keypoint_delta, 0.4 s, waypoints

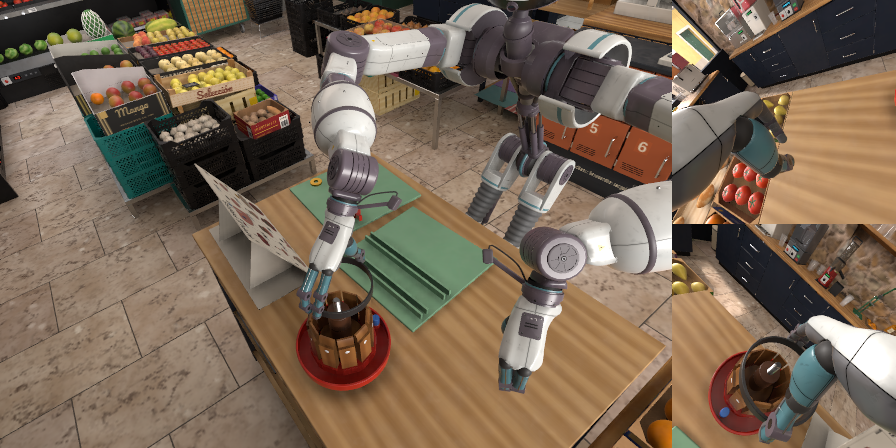R -67 701 555, 1 100 0, -60 0 -80, 119, tips 22 -28 144, 30 141 148, 6 140 150. L 251 764 370, 0 100 0, 38 0 93, 12, tips 21 -35 153, 23 -81 155, 8 -54 92. Base. Camera 1806, -7 68 73, 99 10 0

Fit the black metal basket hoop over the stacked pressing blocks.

R496554477504503493490499503t496507502i499477507m501488502 L500498501497501495500501503t500500500i500500500m500500500 B500500500
